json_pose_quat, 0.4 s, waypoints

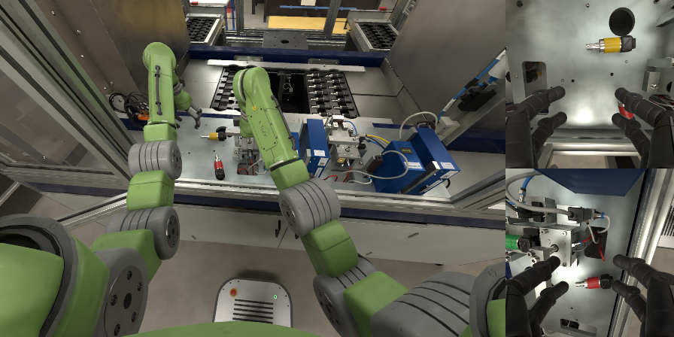R 579 60 197, 18 5 -98, -98 -11 -19, 64, tips 18 -44 147, 18 37 147, -18 37 147, -18 -36 147. L 672 320 192, 10 -2 -99, 1 -100 2, 60, tips 18 38 146, 18 -38 146, -18 -38 146, -18 38 146. Camera 108 8 702, 58 5 -82, 9 -100 0
{"right": {"position": [0.579, 0.060, 0.197], "rotation": [0.080, -0.742, 0.663, -0.051], "gripper": 0.064, "thumb": [0.018, -0.044, 0.147], "index": [0.018, 0.037, 0.147], "middle": [-0.018, 0.037, 0.147], "ring": [-0.018, -0.036, 0.147]}, "left": {"position": [0.672, 0.320, 0.192], "rotation": [0.009, 0.999, 0.005, 0.050], "gripper": 0.060, "thumb": [0.018, 0.038, 0.146], "index": [0.018, -0.038, 0.146], "middle": [-0.018, -0.038, 0.146], "ring": [-0.018, 0.038, 0.146]}}

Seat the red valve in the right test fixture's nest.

{"right": {"position": [0.569, 0.123, 0.158], "rotation": [0.082, -0.925, 0.354, -0.111], "gripper": 0.029, "thumb": [0.018, -0.025, 0.144], "index": [0.018, 0.013, 0.141], "middle": [-0.018, 0.013, 0.141], "ring": [-0.018, -0.012, 0.141]}, "left": {"position": [0.717, 0.382, 0.250], "rotation": [-0.027, 0.994, -0.072, 0.080], "gripper": 0.061}}
